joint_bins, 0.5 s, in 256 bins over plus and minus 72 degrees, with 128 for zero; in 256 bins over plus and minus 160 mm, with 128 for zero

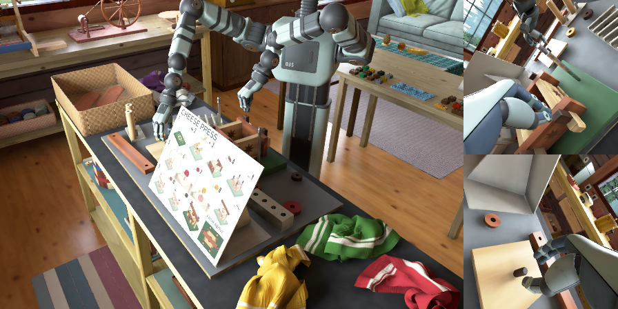R joints 134 40 5 99 11 5 -36, 555 -372 911, 0 0 -100, 100 -5 0, 32, tips 13 17 105, 20 62 105, 5 61 105, -8 34 55. L joints 126 -8 74 114 57 11 -1, 369 -125 985, -1 4 -100, -83 56 3, 0, tips 11 -35 105, 15 -41 105, 5 -37 55, -8 -35 49. Torso joints 737. Base. Camera 1566 372 1633, -76 -35 -55, -42 91 0

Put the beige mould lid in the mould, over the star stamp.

117 128 129 124 122 132 127 45 128 133 128 128 123 128 128 122 128 128 128 128 128 128 128 128 128 128 128 0 127 134 131 128 121 131 128 128 130 128 129 130 128 128 128 128
